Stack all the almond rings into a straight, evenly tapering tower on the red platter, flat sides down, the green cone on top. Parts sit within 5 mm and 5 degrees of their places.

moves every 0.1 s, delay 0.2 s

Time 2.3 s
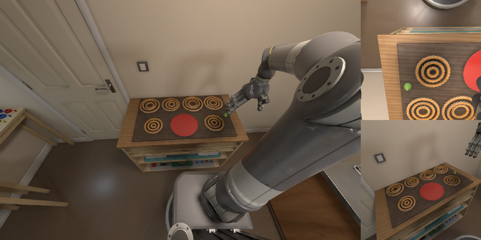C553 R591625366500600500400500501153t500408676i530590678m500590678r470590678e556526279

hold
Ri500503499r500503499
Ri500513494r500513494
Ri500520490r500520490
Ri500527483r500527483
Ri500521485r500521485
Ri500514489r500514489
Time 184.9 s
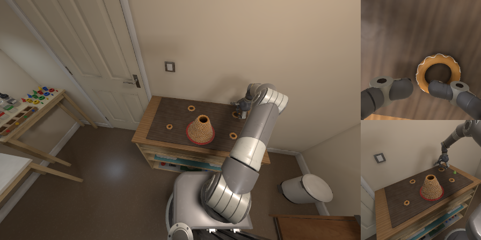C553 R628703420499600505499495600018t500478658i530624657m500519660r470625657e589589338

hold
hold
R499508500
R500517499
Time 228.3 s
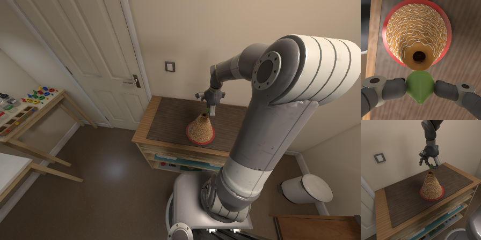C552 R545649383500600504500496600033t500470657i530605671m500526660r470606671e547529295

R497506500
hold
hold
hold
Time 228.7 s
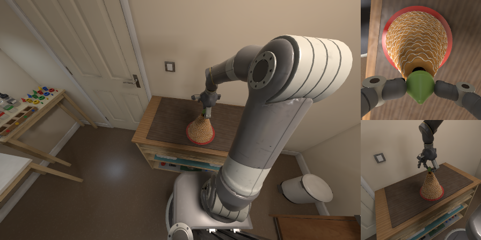C553 R541652382500600504500496600033t500470657i530605671m500526660r470606671e546529297

R501505500
R501510499
R501512499
R501510500
R500507500
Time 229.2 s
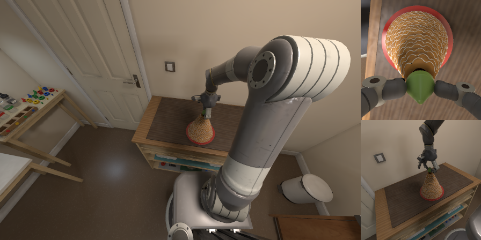C553 R541654382500600504500496600033t500470657i530605671m500526660r470606671e546530298

R500504500
R500503500
Rt500502499m500498500
Rt500501500m500499500
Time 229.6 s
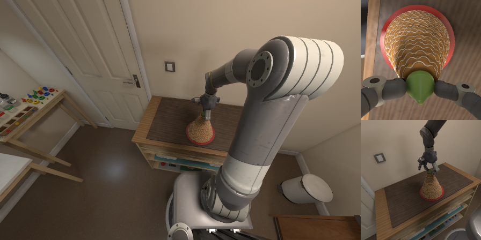C553 R542658382500600504500496600033t500470657i530605671m500526660r470606671e547531299

R500499499t500499500m500501500
Rt500497500m500502499
R500500500t500496500m500503499
Rt500495500m500504500
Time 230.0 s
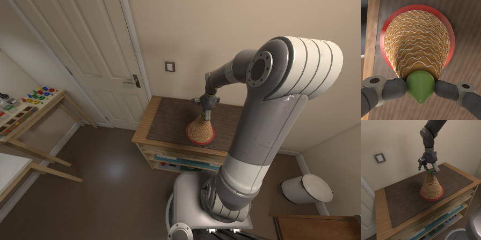C553 R542658382500600504500496600034t500470657i530605671m500527660r470606671e547531299

Rt500495500i500509494m500506500r500509494
Ri500513491r500514490
R500499500i500513491m500503500r500513490
R500498500i500509493r500510492
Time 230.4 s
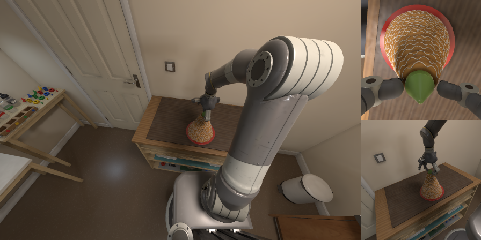C553 R542658382500600504500496600043t500466657i530607670m500531660r470608670e547531299

R500497500i500507495r500506495
R500496500i500505496r500504496
R500493500
R500490500i500501499
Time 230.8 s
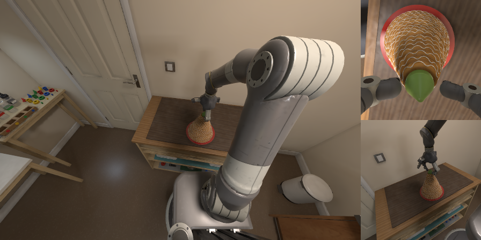C553 R542657382500600504500496600047t500464657i530621660m500534660r470622659e546530299

R500487500i500501499r500501499
R500484499t500499502m500502503
R501479500t500496509m500511516r500501500
R501474500t500482518m500517517
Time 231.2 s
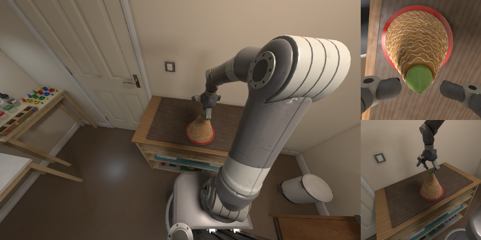C552 R542653382500600504500496600047t500464657i530624657m500534660r470624657e546529297

R507469499t500477515m500515510
R516464497t500482509m500513504
R529468495m500508502
R541478493
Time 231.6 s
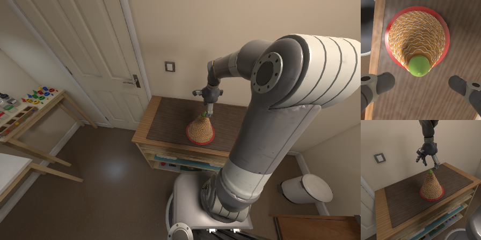C553 R543642382500600504499496600079t500449673i530624657m500551676r470625656e545527291

R546487493
R546493493
R540497493
R533498494
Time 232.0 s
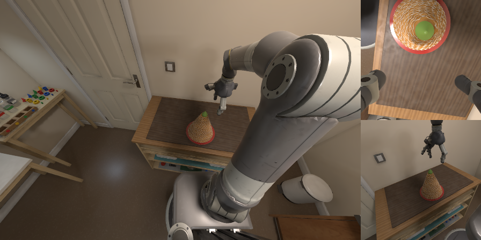C552 R559631379500600504499496600096t500439676i530624657m500559678r470625657e546526285

R524499496
R516500498
R509500499
hold
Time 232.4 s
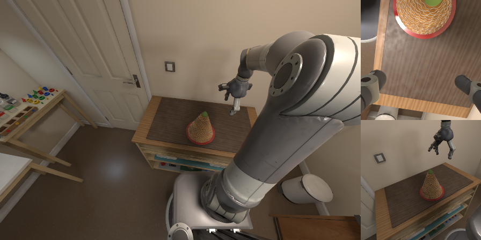C552 R574630376499600504499496600096t500440676i530624657m500559678r470625657e548526285

hold
hold
hold
hold
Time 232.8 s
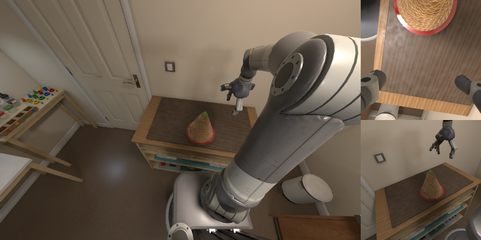C552 R576630376500600504500496600096t500440676i530624657m500559678r470625657e549526285

hold
hold
hold
hold
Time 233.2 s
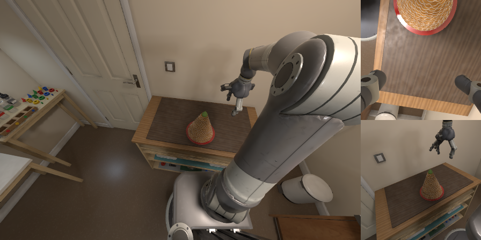C553 R576630376500600504500496600096t500440676i530624657m500559678r470625657e549526285

hold
hold
hold
hold
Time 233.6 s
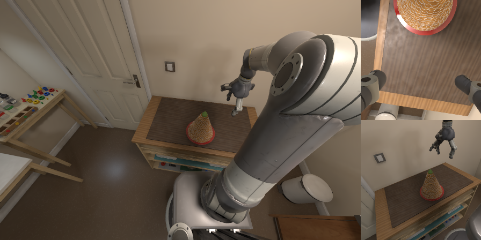C553 R576630376500600504500496600096t500440676i530624657m500559678r470625657e549526285

done
